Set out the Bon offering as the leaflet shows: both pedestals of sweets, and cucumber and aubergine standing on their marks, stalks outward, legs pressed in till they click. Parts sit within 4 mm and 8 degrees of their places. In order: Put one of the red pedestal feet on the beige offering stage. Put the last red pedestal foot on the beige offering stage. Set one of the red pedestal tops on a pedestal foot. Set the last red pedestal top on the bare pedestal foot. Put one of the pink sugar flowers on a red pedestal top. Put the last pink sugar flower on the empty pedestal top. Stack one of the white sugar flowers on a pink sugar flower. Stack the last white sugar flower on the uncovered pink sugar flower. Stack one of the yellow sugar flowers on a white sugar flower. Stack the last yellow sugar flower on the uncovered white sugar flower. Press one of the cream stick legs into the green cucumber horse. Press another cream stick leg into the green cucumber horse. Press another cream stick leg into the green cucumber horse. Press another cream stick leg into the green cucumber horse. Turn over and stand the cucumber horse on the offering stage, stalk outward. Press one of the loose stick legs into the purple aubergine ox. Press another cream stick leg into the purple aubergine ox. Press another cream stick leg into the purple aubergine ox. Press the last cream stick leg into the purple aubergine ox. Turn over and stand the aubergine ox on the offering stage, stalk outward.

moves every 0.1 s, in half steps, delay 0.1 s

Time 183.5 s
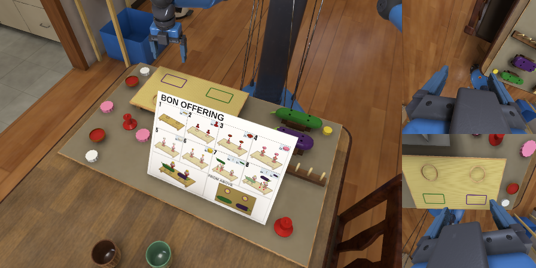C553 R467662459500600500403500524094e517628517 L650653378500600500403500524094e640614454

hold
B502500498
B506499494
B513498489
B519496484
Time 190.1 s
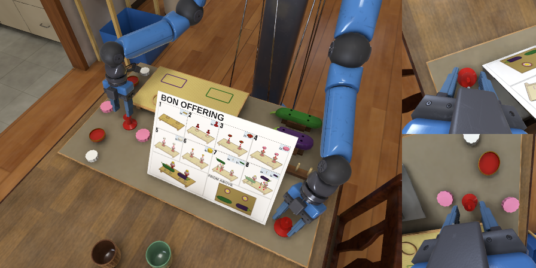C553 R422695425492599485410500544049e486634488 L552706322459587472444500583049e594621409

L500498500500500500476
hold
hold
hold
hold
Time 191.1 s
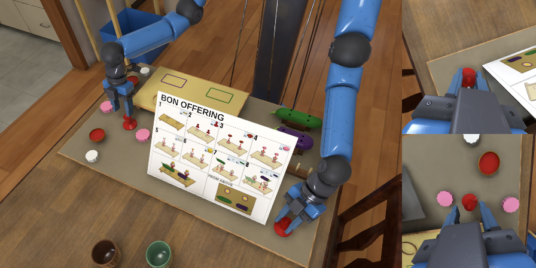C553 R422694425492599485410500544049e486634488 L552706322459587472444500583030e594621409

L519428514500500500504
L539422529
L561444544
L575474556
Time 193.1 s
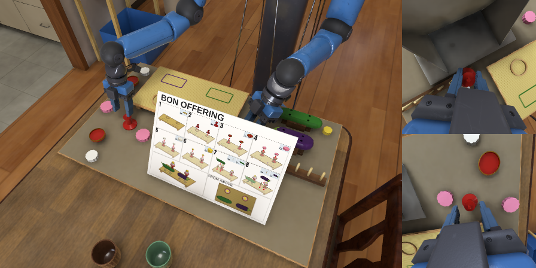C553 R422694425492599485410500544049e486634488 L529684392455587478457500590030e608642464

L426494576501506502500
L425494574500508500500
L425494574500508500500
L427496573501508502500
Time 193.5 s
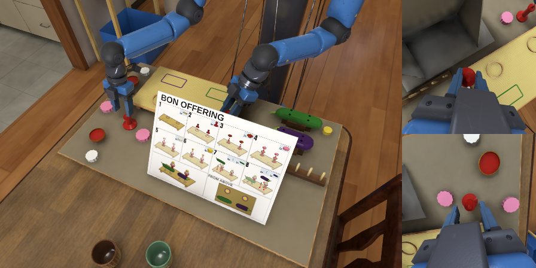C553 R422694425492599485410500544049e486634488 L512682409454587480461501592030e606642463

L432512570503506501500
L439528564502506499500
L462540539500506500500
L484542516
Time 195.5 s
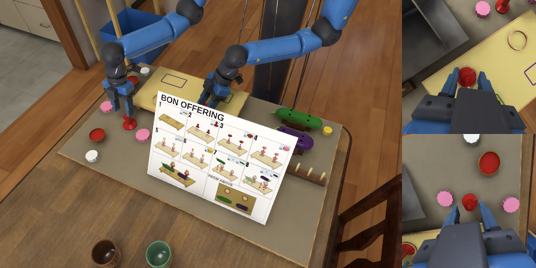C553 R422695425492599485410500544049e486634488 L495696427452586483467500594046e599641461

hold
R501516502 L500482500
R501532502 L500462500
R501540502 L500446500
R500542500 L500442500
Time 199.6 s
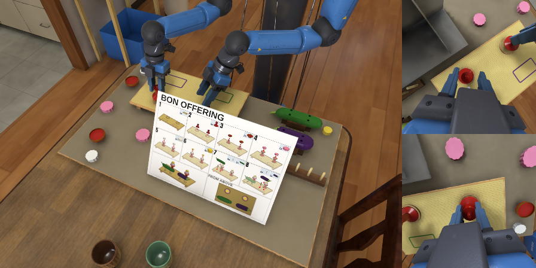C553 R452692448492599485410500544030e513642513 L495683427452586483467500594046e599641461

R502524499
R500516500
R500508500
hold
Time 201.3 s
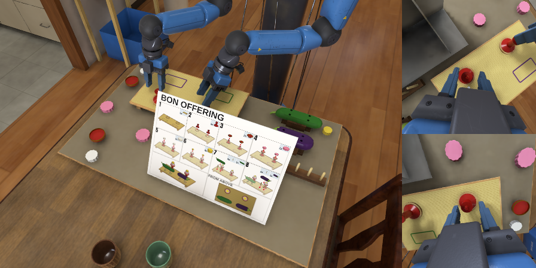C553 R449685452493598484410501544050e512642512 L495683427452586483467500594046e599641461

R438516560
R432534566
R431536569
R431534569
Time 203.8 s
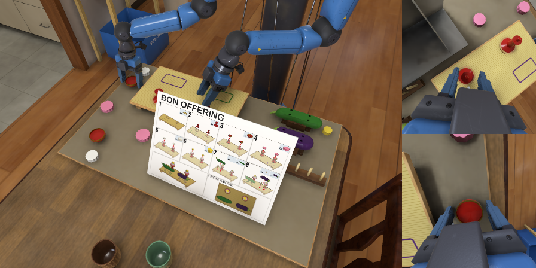C553 R417714483492598484410500543077e498641509 L495683427452586483467500594046e599641461

hold
hold
hold
hold
R502474499500500500492
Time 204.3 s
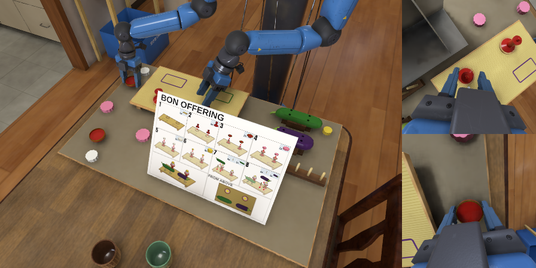C553 R417714483492598484410500543059e498640509 L495683427452586483467500594046e599641461

R505450497
R520436482
R536432466
R552442450
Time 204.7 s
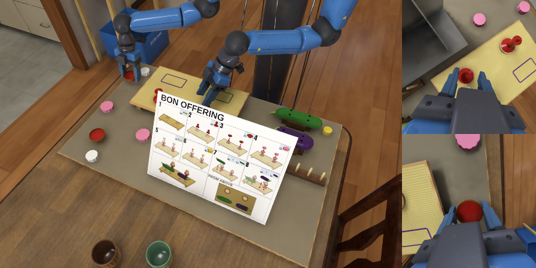C553 R420703480492598485410500543059e501641509 L495683427452586483467500594046e599641461

R561456438
R564462434
R565462436
R566462438
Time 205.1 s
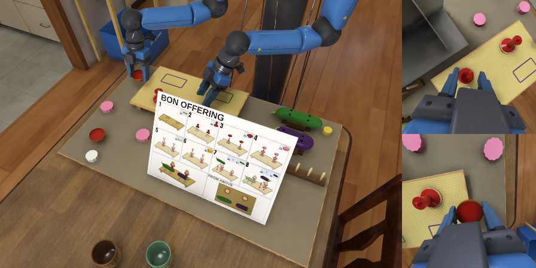C553 R433692467492599485410499543059e509641511 L495683427452586483467500594046e599641461

R565462436
R565464436
R562470440
R544492457
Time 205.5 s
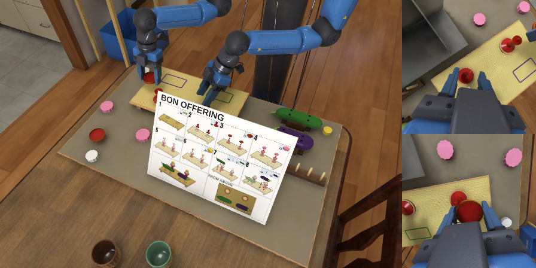C553 R447684453492599485410499543059e512642512 L495683427452586483467500594046e599641461

R525514475
R511516487
hold
R500500500
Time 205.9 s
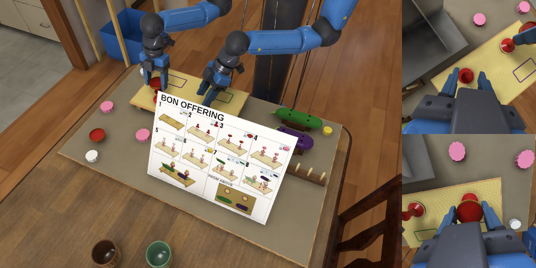C553 R452685448492599485410500543059e513642513 L495683427452586483467500594046e599641461

hold
hold
R500510500
R500522500
R500522500
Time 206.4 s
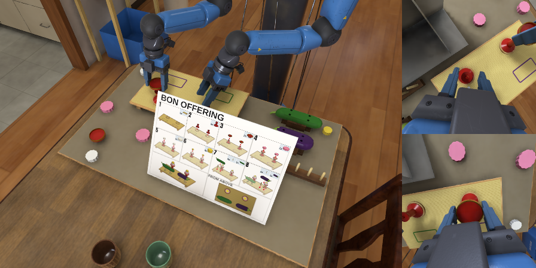C553 R452687448493599484410500543059e513642513 L495683427452586483467500594046e599641461

R500516500
R500514500
R500512500
hold
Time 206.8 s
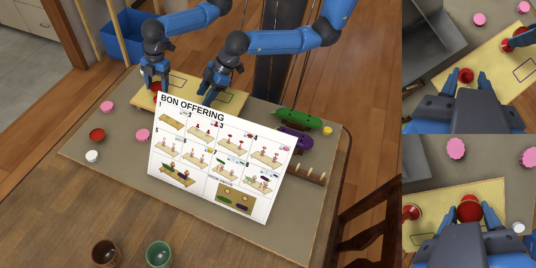C553 R452691448493599484410500543059e513642513 L495683427452586483467500594046e599641461

hold
R501502502500502500515
hold
R500502500500500500500
hold
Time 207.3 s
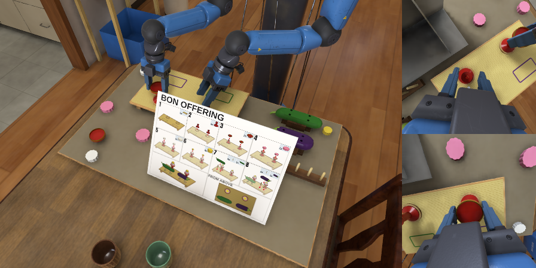C553 R452692448492598484410500544072e513642513 L495683427452586483467500594046e599641461

hold
hold
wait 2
R500470500 L524498489
R497446495 L547496478
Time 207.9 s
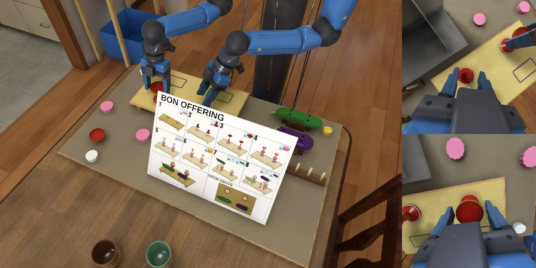C553 R452689448492598484410500544074e513642513 L497683426452586483467500594046e600641462

R486456467 L554494474
R472482438 L546494479
R461512423 L524498486
R459532420
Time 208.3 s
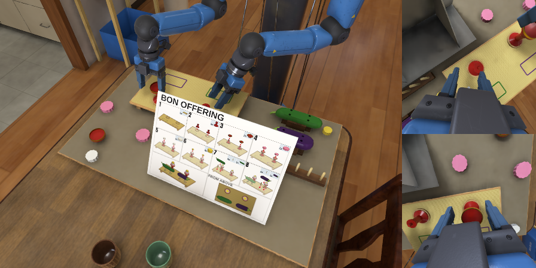C553 R448684439492598484410500544074e507641507 L506682422452586483467500594046e606642463

R466534432
R476524454
R488512479
R499502494
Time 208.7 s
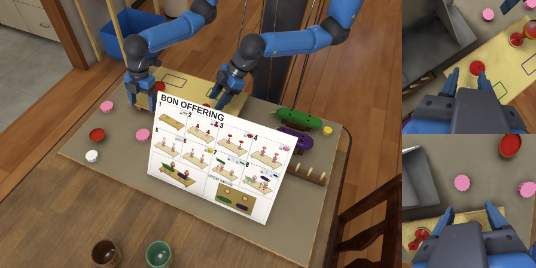C553 R441690426493599485410500544074e498639496 L506682422452586483467500594046e607642464

hold
hold
B500499500
B500493500
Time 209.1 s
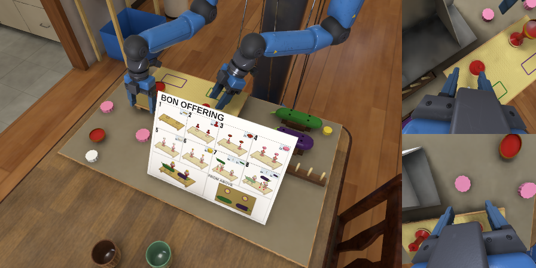C553 R441690426492598484410500544074e497639495 L506682422452586483467500594046e607642464

B501482500
B501470500
L493500504 B501461500
R491504505 B501454501
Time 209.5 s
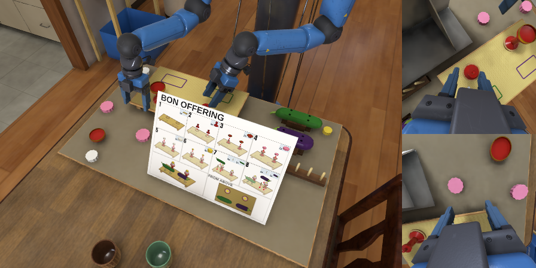C553 R431690430492598484410500544074e487639500 L496682426452586483467500594046e596642469

B501452501
B501454500
B501460500
B500468501
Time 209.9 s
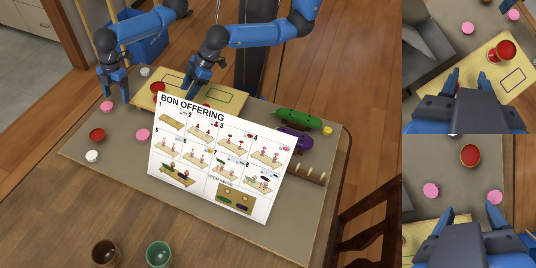C553 R411691439493598484410500544074e468639509 L476682435453586483467500594046e577642477

B500480501
B500492500
hold
hold
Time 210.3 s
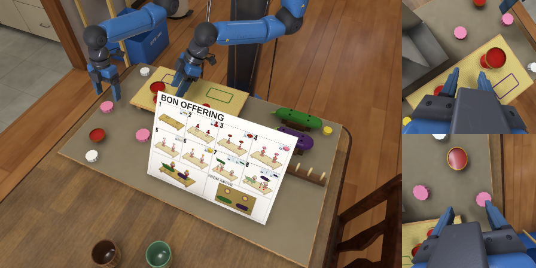C553 R407691442493598484410500543074e463639511 L472682438453586483467500594046e573642480

hold
hold
hold
hold
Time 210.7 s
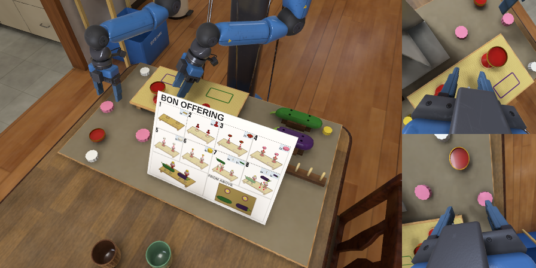C553 R407690441492598484410500543074e464639511 L472682437452586483467500594046e573642479

hold
hold
R492506473497500502503 L528496500
R478514444493500504500 L554492502
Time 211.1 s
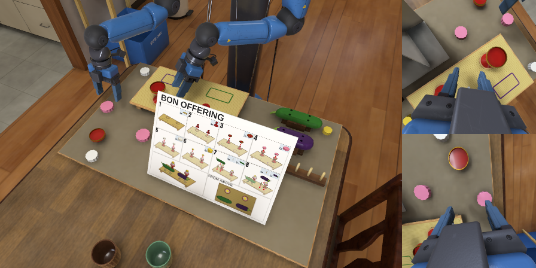C553 R407691439492598483410500543074e463638510 L475682437452586483467500594046e575642480

R468518419490500506500 L576490501
R463522406488500507500 L592488501
R462524400485500506500 L599488501
R463526406485500506500 L601488500
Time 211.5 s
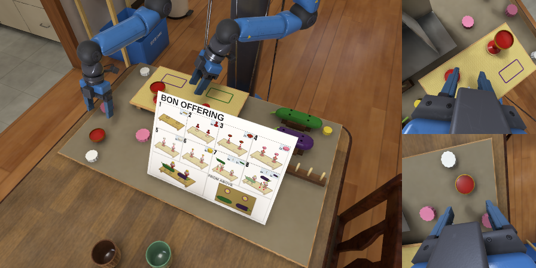C553 R400696422488596476410500543077e457635501 L491679438452586483467500594046e585641486

R473532432490502506500 L599488501
R487534464493502504500 L598488502
R495522487495500503500 L598486502
R498508497 L595486502
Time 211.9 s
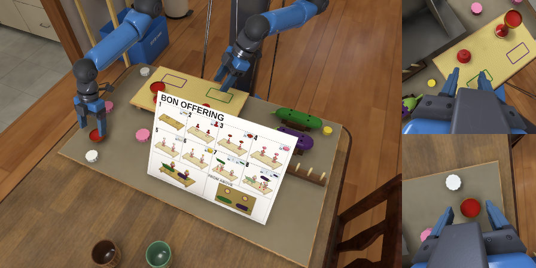C553 R395703409485594470410500544077e450628490 L513677438452586483467500594046e597636501

L576490501
L553494500
L527498499
hold
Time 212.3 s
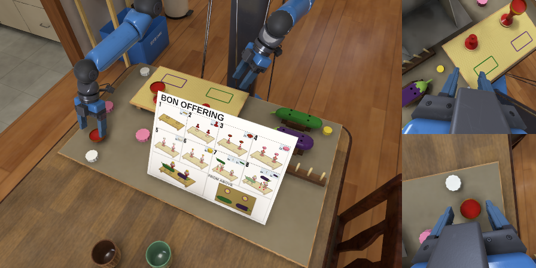C553 R395703409485594469410500544077e450628490 L528674438452586483467500594046e596631516

hold
hold
R501520502
R501540502
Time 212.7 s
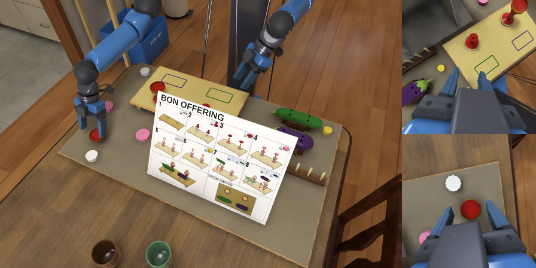C553 R395704409484594469410500544077e450628490 L528674438452586483467500594046e596631517

R501544502
R498538501 L500500500
R499524503
R500506500
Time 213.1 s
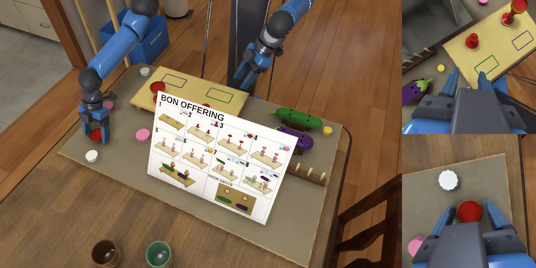C553 R395713410485594470410500544077e448626487 L528675438452586483467500594046e596631517

hold
R500498500500500500476
hold
hold
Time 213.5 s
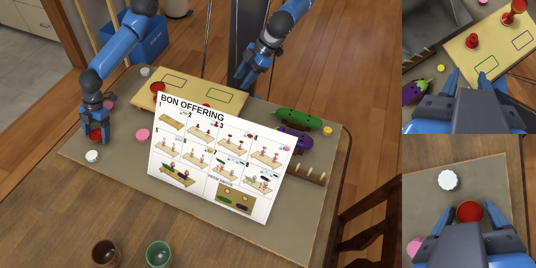C553 R395713410485594469410500544077e447626486 L528674438452586483467500594046e596631517

hold
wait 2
R501500502500500500491
hold
hold
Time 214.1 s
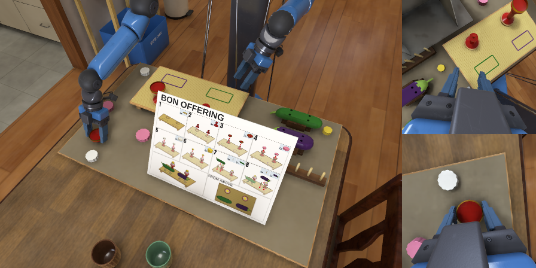C553 R395713410485594469410500544059e447626487 L528675438452586483467500594046e596631517

hold
R502472499
R507446501
R535438505
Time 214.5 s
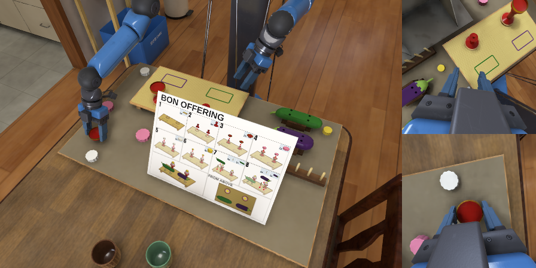C553 R395709410485594469410500544059e448627488 L528675438452586483467500594046e596631517

R566444511
R588458515
R600472515
R603478516
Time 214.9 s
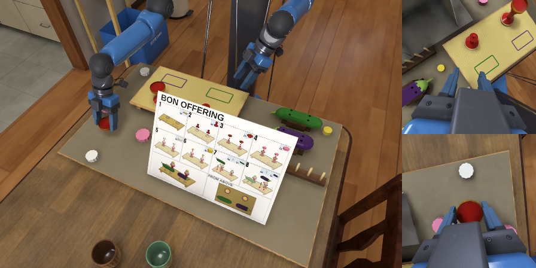C553 R413697413484594469410499544059e462636500 L528675438452586483467500594046e596631517

R603478516
R604480517
R604480517
R603480516
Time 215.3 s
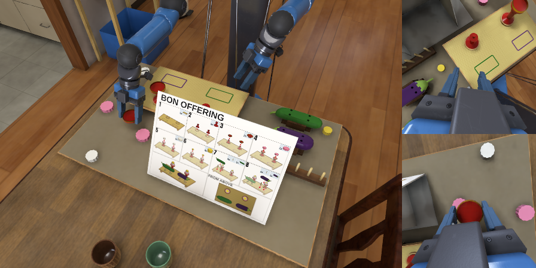C553 R433693416484594469410499544059e470639507 L528675438452586483467500594046e596631517

R603478516
R604478517
R604480517
R603480516
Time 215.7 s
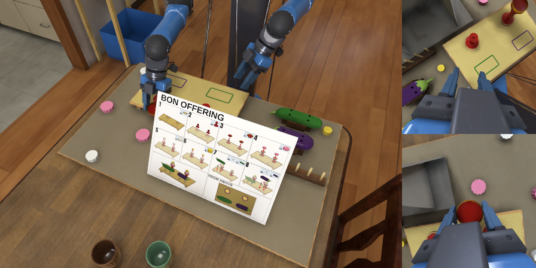C553 R455688420484594469410499544059e476641516 L528675438452586483467500594046e596631517

R603480516
R603478516
R604478517
R603480516
